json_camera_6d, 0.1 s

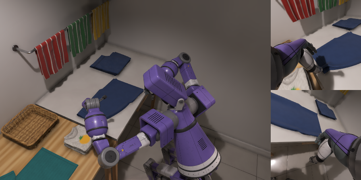R 103 43 1560, 2 80 60, -49 -51 70, 60, tips 15 9 124, 21 84 125, 4 84 125, -12 85 122. L -263 118 1369, 18 52 84, 74 49 -46, 60, tips 15 -9 124, 21 -84 125, 4 -84 125, -13 -84 122. Base. Camera 2032, 5 -72 -69
{"right": {"position": [0.103, 0.043, 1.560], "rotation": [-0.869, 0.308, -0.387, -0.495, -0.511, 0.703], "gripper": 0.060, "thumb": [0.015, 0.009, 0.124], "index": [0.021, 0.084, 0.125], "middle": [0.004, 0.084, 0.125], "ring": [-0.012, 0.085, 0.122]}, "left": {"position": [-0.263, 0.118, 1.369], "rotation": [0.645, -0.704, 0.297, 0.743, 0.488, -0.457], "gripper": 0.060, "thumb": [0.015, -0.009, 0.124], "index": [0.021, -0.084, 0.125], "middle": [0.004, -0.084, 0.125], "ring": [-0.013, -0.084, 0.122]}, "base": [0.000, 0.000, 0.000]}

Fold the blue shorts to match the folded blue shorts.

{"right": {"position": [0.103, 0.043, 1.560], "rotation": [-0.869, 0.308, -0.387, -0.494, -0.512, 0.703], "gripper": 0.060, "thumb": [0.015, 0.009, 0.124], "index": [0.021, 0.083, 0.125], "middle": [0.004, 0.084, 0.125], "ring": [-0.012, 0.084, 0.122]}, "left": {"position": [-0.292, 0.136, 1.375], "rotation": [0.545, -0.816, 0.194, 0.798, 0.434, -0.417], "gripper": 0.060, "thumb": [0.015, -0.009, 0.124], "index": [0.021, -0.083, 0.125], "middle": [0.004, -0.085, 0.125], "ring": [-0.013, -0.084, 0.122]}, "base": [0.000, 0.000, 0.000]}
